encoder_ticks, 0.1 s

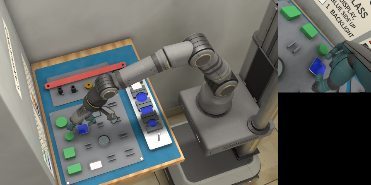R joints -2 23 -1 84 0 37 0, 604 16 843, 0 0 -100, 100 0 0, 26, tips 13 13 91, 13 66 92, 5 37 62. Torso joints 338. Base. Camera 614 655 1980, -18 -52 -83, -94 33 0
2030,2304,2032,3004,2051,2464,2051,26,13,13,91,13,66,92,5,37,62,338,0,0,2048

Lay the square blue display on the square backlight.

2030,2304,2032,3008,2051,2461,2051,25,13,13,91,13,66,92,5,37,62,338,0,0,2048
